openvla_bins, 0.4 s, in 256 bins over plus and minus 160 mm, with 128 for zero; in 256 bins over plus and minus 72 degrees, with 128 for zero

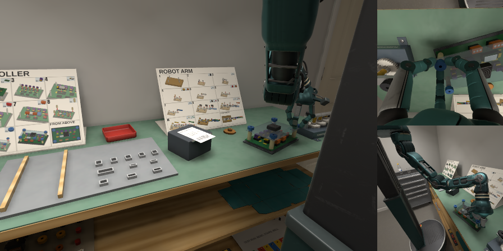R 442 -5 853, -3 93 37, -99 -7 10, 20, tips 0 -18 152, 17 10 152, -15 9 152. Base. Camera 365, 3 -93 -36

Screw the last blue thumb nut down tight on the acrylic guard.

128 128 128 126 192 153 9 128 128 127 127 128 128 129 128 128 128 128 128
